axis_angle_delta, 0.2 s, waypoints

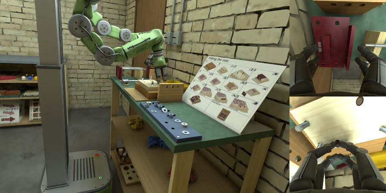R 497 -183 943, 24 -5 -97, 23 97 1, 7, tips 18 -11 147, 18 11 147, -18 6 146, -18 -5 146. L 651 299 978, 0 0 -100, -100 -3 0, 102, tips 18 59 147, 18 -59 147, -18 -59 147, -18 58 146. Base. Camera 30 -1132 1153, 34 89 -29, 94 -34 8

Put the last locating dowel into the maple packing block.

right position: 0.0 0.0 0.0; rotation: -0.05 0.14 -0.99 0.5; gripper: 0.0; thumb: -0.1 0.0 0.0; index: 0.0 -0.1 0.0; middle: 0.0 -0.1 0.0; ring: 0.0 0.1 0.0
left position: 0.0 0.0 0.0; gripper: 10.2; thumb: 0.0 0.0 0.0; index: 0.0 0.1 -0.1; middle: 0.0 0.1 -0.1; ring: 0.0 0.1 0.0
base: 0.0 0.0 0.0
